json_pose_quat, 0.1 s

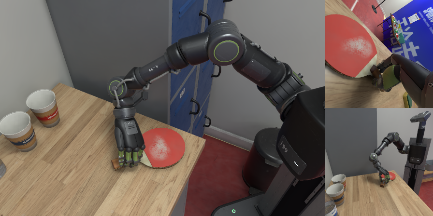R 535 -182 24, 31 7 -95, -21 98 0, 31, tips 15 29 112, 25 76 114, 7 76 115, -11 73 111, -28 75 99. Camera 585 296 758, -20 -64 -74, -95 31 -1
{"arm": {"position": [0.535, -0.182, 0.024], "rotation": [0.161, -0.105, 0.981, 0.017], "gripper": 0.031, "thumb": [0.015, 0.029, 0.112], "index": [0.025, 0.076, 0.114], "middle": [0.007, 0.076, 0.115], "ring": [-0.011, 0.073, 0.111], "little": [-0.028, 0.075, 0.099]}}

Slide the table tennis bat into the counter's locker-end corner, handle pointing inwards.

{"arm": {"position": [0.537, -0.181, 0.049], "gripper": 0.059, "thumb": [0.016, 0.012, 0.114], "index": [0.025, 0.092, 0.112], "middle": [0.007, 0.090, 0.115], "ring": [-0.011, 0.089, 0.111], "little": [-0.028, 0.087, 0.096]}}
